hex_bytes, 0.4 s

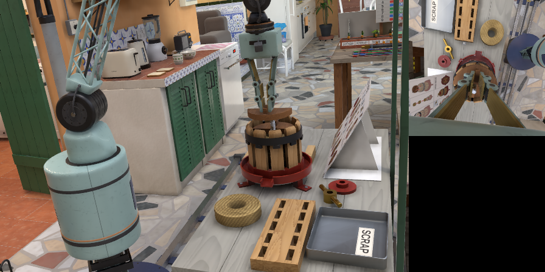R 156 387 1349, 1 100 1, -93 0 36, 13. Base. Camera 690, -4 33 94, 99 13 0

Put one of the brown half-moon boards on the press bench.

4AC8685ED800800800FFA800800800
